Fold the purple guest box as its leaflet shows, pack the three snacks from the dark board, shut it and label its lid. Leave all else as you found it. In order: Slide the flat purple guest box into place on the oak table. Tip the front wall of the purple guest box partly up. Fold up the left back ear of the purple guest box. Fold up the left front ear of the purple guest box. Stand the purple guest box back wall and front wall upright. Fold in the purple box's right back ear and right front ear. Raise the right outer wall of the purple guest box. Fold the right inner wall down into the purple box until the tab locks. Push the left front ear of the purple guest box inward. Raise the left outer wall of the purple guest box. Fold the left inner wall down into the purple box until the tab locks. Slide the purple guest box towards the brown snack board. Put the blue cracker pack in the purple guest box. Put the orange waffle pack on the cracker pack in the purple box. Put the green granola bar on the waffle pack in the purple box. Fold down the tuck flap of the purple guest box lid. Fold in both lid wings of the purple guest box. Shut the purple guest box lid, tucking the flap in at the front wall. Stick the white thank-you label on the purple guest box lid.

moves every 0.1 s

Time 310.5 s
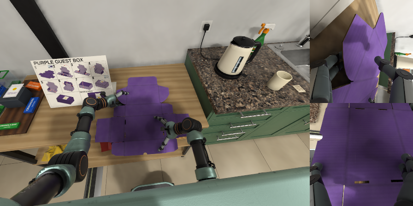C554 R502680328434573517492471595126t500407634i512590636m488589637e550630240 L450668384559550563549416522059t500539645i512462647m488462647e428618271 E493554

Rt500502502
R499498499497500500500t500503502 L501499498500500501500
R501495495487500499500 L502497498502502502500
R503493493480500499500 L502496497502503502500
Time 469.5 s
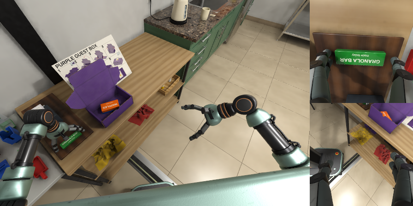C555 R541637322432573506487480597126t500426645i512573647m488573647e621609245 L387676315501600500439500421126t500576645i512425646m488425646e403618234 E493554

hold
L501500499
hold
Lt500494500i500506500m500506500
hold
Lt500495500i500505500m500505500
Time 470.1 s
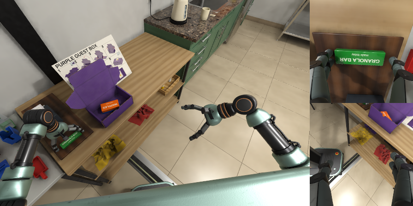C555 R541637322432573506487480597126t500426645i512573647m488573647e621609245 L387675315501600500439500421124t500572645i512430647m488430647e403618234 E493554

Lt500496500i500505500m500505500
Lt500496500i500505500m500505500
Li500505500m500505500
Lt500497500i500505500m500504500
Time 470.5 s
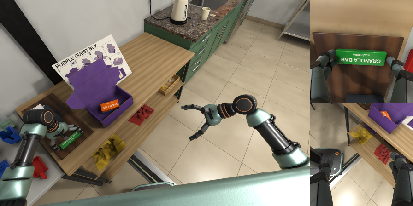C555 R541637322432573506487480597126t500426645i512573647m488573647e621609245 L387675315501600500439500421114t500567645i512436647m488436647e403618234 E493554

Lt500497500i500505500m500505500
Lt500497500i500505500m500505500
Lt500496500i500505500m500505500
Lt500500501i500501500m500501500
Lt500496502i500502501m500502501
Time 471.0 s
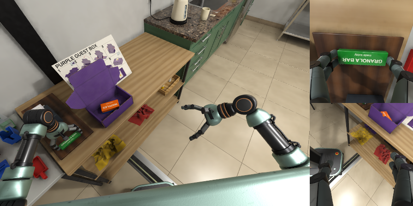C555 R541637322432573506487480597126t500426645i512573647m488573647e621609245 L387676315501600500439500421108t500565645i512441647m488441647e403618234 E493554

Lt500491502i500505501m500504501
Lt500489502i500506501m500506501
L502497499t500491501i500507501m500507501
L502492499t500491501i500509501m500509501
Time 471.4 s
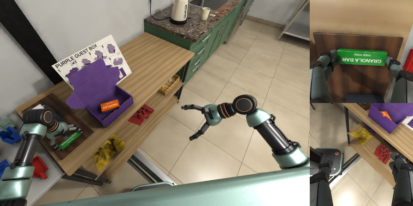C555 R541637322432573506487480597126t500426645i512573647m488573647e621609245 L387675315501600500439500421105t500562646i512441647m488441647e403618234 E493554

L501482499t500491501
L501470499
L501471498
hold
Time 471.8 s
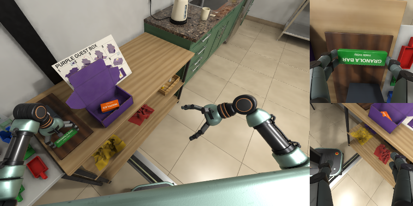C555 R541637322432573506487480597126t500426645i512573647m488573647e621609245 L387664315500600500439500421104t500563646i512442647m488442647e399615234 E493554

L502497499
L502500499
hold
L506496503502499501500
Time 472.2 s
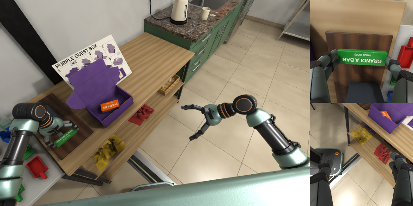C555 R541637322432573506487480597126t500426645i512573647m488573647e621609245 L387664315500600500439500421104t500563646i512442647m488442647e399614234 E493554

L515489512504496502500
L525483522506493502500
L531480530507492502500
L533481535507491502500
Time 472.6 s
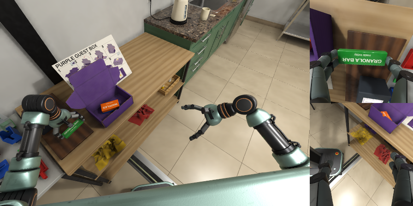C555 R541637323432573506487480597126t500426645i512573647m488573647e621609245 L395658324498600508446506416104t500563646i512442647m488442647e407619241 E493554

L534483539505491502500
L535488542503492501500
L536492544500494499500
L536495544498495498500
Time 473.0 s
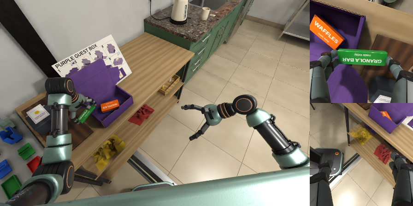C555 R541637322432573506487480597126t500426645i512573647m488573647e620609245 L411652345496599511458509410104t500563646i512442647m488442647e426621260 E493554

L536497542496497499500
L536498539495499499500
L534498535495500498500
L530499529496500498500
